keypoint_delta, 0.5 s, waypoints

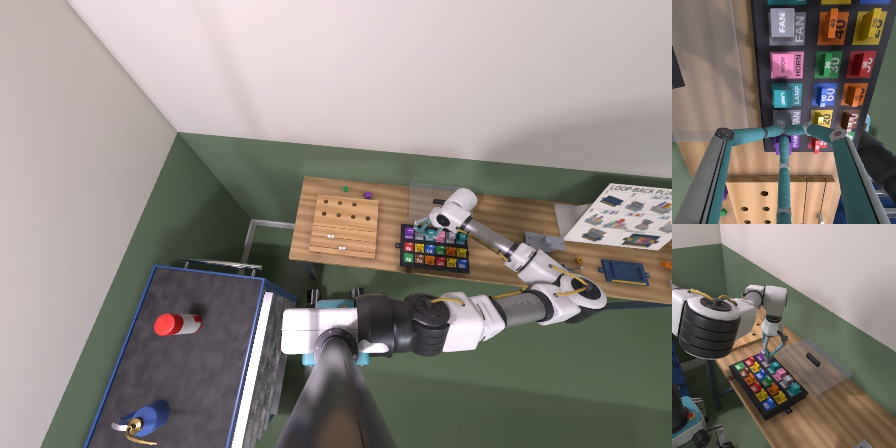R 370 1036 370, -14 99 2, -60 -7 -80, 6, tips 0 -9 198, 8 4 198, -9 5 199. Base. Camera 1112, -1 93 36, 100 1 0

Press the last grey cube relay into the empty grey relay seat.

R501519499507501509493500490t500492503i506504503m498501501 B500500500
